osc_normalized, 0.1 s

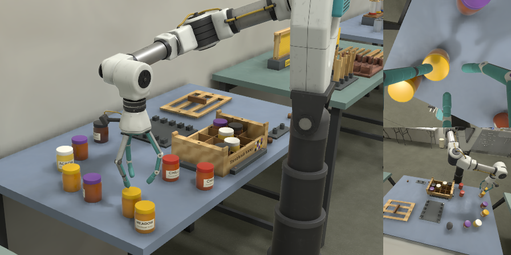R 421 188 98, -1 0 -100, -22 -98 0, 55, tips 0 -34 199, 29 17 199, -29 17 199. Base. Camera -217 1395 800, 34 -86 -37, -92 -38 3

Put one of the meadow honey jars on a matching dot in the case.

[0.003, 0.013, 0.000, 0.000, 0.000, 0.000, 0.37, 0.000, 0.000, 0.000, 0.000, 0.000, 0.000, 0.000, 0.000, 0.000, 0.000, 0.000, 0.000]
